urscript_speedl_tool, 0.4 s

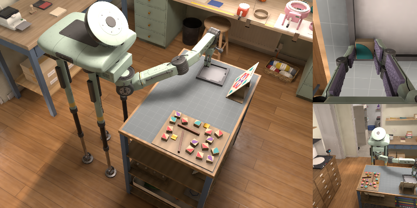R 406 1411 1654, 0 100 0, -42 0 -91, 36. Base. Camera 1455, 2 75 66, 100 -2 0

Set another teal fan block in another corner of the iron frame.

speedl(in_tool([-0.001, 0.000, -0.008, 0.00, 0.00, 0.00]), a=5)
rq_move(148)
set_base([0.000, 0.000, 0.000])
